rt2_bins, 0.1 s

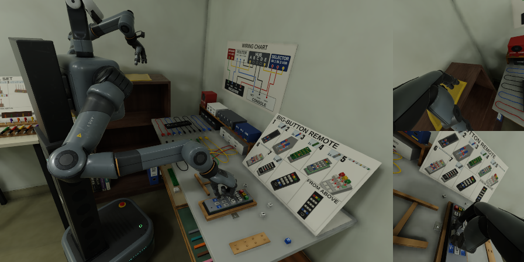R 228 -615 47, 3 -2 -100, 74 -67 4, 4, tips 17 32 123, 25 60 125, 6 44 72, -13 40 64. L 428 216 410, 0 0 -100, -82 -57 0, 96, tips 17 13 122, 29 -106 123, 6 -107 125, -18 -107 121. Camera -232 -870 555, 67 59 -44, 68 -73 6

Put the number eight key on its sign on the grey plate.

0 128 128 133 128 128 128 242 128 128 128 128 128 128 128 128 128 128 128 129 128 128 128 128 128 128 0 128 128 128 128 128 128 128 128 128 128 128 128
